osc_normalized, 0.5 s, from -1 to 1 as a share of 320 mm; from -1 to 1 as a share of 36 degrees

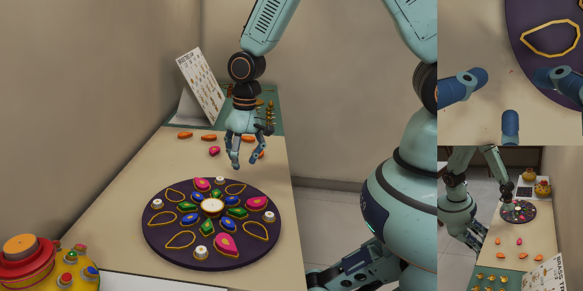R 364 -106 833, 0 1 -100, 97 26 0, 47, tips 0 -32 147, 28 16 147, -27 16 147. Base. Camera 350 611 1209, 10 -90 -43, -99 -12 3

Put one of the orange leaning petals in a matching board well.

[0.168, -0.406, 0.003, 0.000, 0.001, 0.039, 0.33, 0.000, 0.000, 0.000, 0.000, 0.000, 0.000, 0.000, 0.000, 0.000, 0.000, 0.000, 0.000]
